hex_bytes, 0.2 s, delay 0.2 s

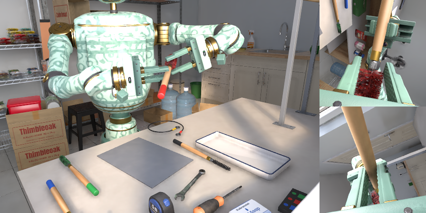R 13 123 712, 99 -6 14, 3 97 22, 15. L 37 108 770, -92 35 -19, -32 -93 -17, 36. Base. Camera 462, -1 31 95, 100 2 0

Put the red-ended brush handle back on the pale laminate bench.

800800800800800800FFF80381A806B4F7FA944B19800800800
